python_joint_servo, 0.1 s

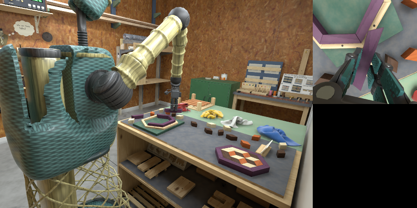R joints 133 1 24 101 -29 -40 85, 734 -16 114, 0 -1 -100, 70 71 -1, 23. Torso joints 596. Base. Camera -304 -841 508, 69 68 -27, 71 -70 4
arm.servo_j([2.327, 0.012, 0.426, 1.754, -0.514, -0.693, 1.487])
arm.gripper.move(0.023)
torso.move(0.596)
base.move(0.000, 0.000, 0.000)

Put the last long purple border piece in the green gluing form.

arm.servo_j([2.353, 0.028, 0.487, 1.857, -0.613, -0.670, 1.308])
arm.gripper.move(0.015)
